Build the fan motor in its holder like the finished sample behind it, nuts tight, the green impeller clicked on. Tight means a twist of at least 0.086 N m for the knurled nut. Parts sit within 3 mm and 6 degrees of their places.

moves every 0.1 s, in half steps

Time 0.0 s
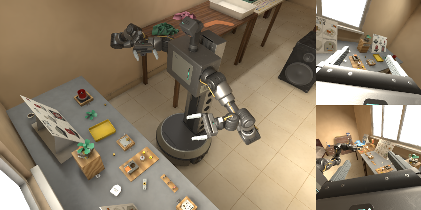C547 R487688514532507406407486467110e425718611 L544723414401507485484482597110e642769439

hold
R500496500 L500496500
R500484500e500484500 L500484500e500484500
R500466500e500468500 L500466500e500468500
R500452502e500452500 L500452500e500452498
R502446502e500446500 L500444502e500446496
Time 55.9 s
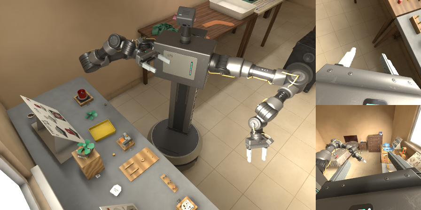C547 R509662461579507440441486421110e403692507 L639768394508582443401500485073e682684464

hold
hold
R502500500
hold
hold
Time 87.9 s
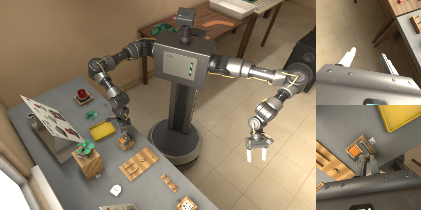C547 R451785448500600500478500598013e416691491 L639768394508582443401500485073e682685464

R498500500500628500500e500494500
R498500500500628500500e500498500
R498500500500628502500
R498500500500630502500e502496498
R498500502500630500500
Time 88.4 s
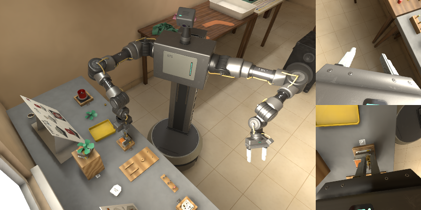C547 R451785448500600500577500563013e416692491 L639768394508582443401500485073e682685464

R498500502500628500500e498496502
R498500502500620500511e504494498
R498500502500578500500
hold
R500500502500506500500
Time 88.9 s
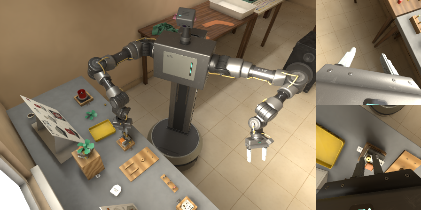C547 R451785448500600500599500489024e416691492 L639768394508582443401500485073e682685464

hold
hold
hold
R500484500500450500500
R500468500500402500500
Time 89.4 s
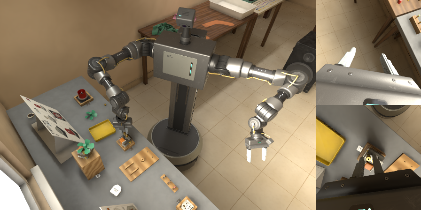C547 R451783448500600500600500510024e416690491 L639768394508582443401500485073e682685464

R500460500500374500500e506448502
R500466502500372500500e510450500
R500478500500372500500e512458498
R500492500500372500500
R498500500500372500500
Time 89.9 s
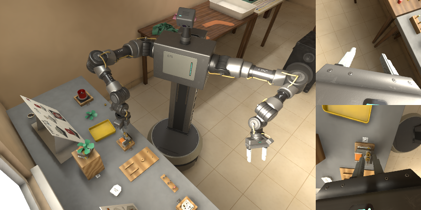C547 R451777448500600500537500593024e418680492 L639768394508582443401500485073e682685464

R498500500500372500500
R500500500500372500500e514476494
R502498500500372500500
R502498500500372500500e506488498
R500500500500372500500
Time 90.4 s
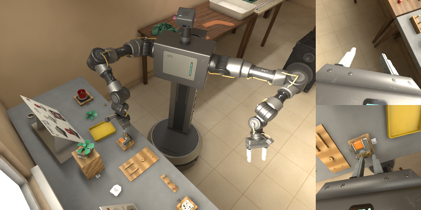C547 R451777448500600500442500582024e421675491 L639768394508582443401500485073e682685464

R498500500500372500500e500500500
R498500500500372500500e498500502
R500500500500372500500
R500500500500370500500e498504500
R500498500500370500500
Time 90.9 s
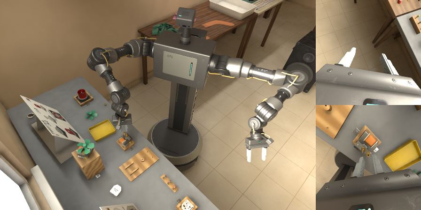C547 R451777448500600500403500474024e421675491 L639768394508582443401500485073e682685464

R500502502500372498500e496504502
R500514500500374500500
R500528500500374500500e498524494
R500536500500372500500e498526494
R500536500500380498476e496528496
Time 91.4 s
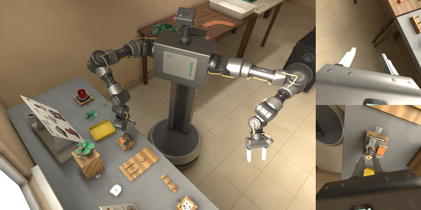C547 R451783448500600500479500402024e421678490 L639768394508582443401500485073e682685464

R498524500500420500500e500514496
Re496510500
R500500500500494500500
R500500500500508500500
R500500500500550500500
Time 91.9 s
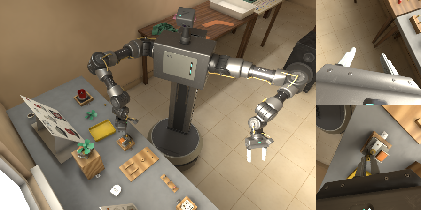C547 R451784448500600500499500400013e421681489 L639768394508582443401500485073e682685464

R500500500500596500500
R500502500500622500500
R500502500500626500500e492520504
R500500500500628500500
R500500500500628500500
